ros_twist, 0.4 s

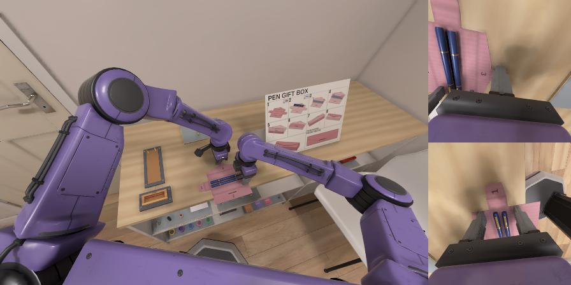R 444 -67 793, 0 0 -100, -91 -42 0, 62. L 496 44 794, 1 0 -100, 91 42 1, 0. Base. Head 8 52. Camera 123 10 1413, 61 9 -79, 14 -99 0

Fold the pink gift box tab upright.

right_twist: {linear: {x: 0.000, y: 0.000, z: 0.000}, angular: {x: 0.00, y: 0.00, z: 0.00}}
right_gripper: {position: 0.062}
left_twist: {linear: {x: -0.008, y: -0.004, z: 0.012}, angular: {x: 0.00, y: 0.00, z: 0.00}}
left_gripper: {position: 0.000}
cmd_vel: {linear: {x: 0.000, y: 0.000}, angular: {z: 0.000}}
head: {pan: 0.00, tilt: 0.00}
